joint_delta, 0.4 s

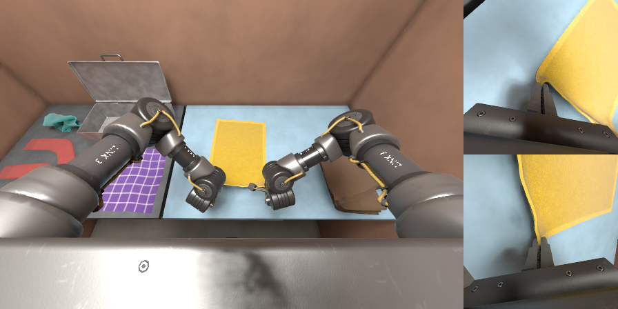R joints 69 14 -127 115 -68 -66 -75, 406 -156 904, 52 0 -86, 86 1 52, 3. L joints 74 -4 -137 110 -70 -58 -122, 403 102 900, 52 0 -86, 35 -92 20, 3. Torso joints 927. Base. Head 0 57. Camera 120 0 1610, 54 0 -84, 0 -100 0

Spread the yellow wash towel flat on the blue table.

R480495494498488481518497 L480490492502487491515503 B500500500
